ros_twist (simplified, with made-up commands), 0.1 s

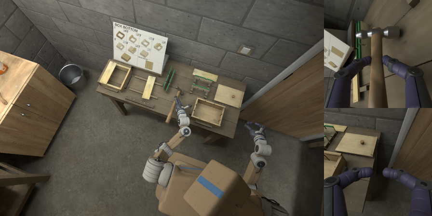R 521 -215 205, 81 12 -58, 14 -99 0, 15, tips 0 -16 130, 0 16 131. L 568 318 61, 79 44 -44, -12 -58 -81, 15, tips 0 14 145, 0 -18 146. Base. Camera 49 241 1385, 29 12 -95, 34 -94 -1

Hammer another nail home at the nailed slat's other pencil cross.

right_twist: {linear: {x: 0.000, y: 0.000, z: 0.000}, angular: {x: 0.00, y: 0.00, z: 0.00}}
right_gripper: {position: 0.015}
right_thumb: {thumb_x: 0.000, thumb_y: 0.000, thumb_z: 0.000}
right_index: {index_x: 0.000, index_y: 0.000, index_z: 0.000}
left_twist: {linear: {x: -0.003, y: 0.017, z: 0.000}, angular: {x: 0.52, y: -0.14, z: -0.38}}
left_gripper: {position: 0.001}
left_thumb: {thumb_x: 0.000, thumb_y: 0.000, thumb_z: 0.000}
left_index: {index_x: 0.000, index_y: 0.000, index_z: 0.000}
cmd_vel: {linear: {x: 0.000, y: 0.000}, angular: {z: 0.00}}
